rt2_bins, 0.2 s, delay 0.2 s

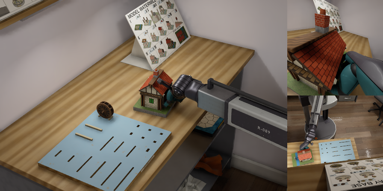R 631 -436 875, 44 -4 -90, -13 -99 -2, 8, tips 17 28 103, 18 68 106, 7 33 70, -8 29 64, -17 31 57. Base. Camera 345 1084 1954, 20 -80 -56, -97 -24 -2

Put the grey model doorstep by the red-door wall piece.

0 128 129 127 128 128 128 255 128 128 128 128 128 128 128 128 128 128 128 128 128 128 128 128 128 128
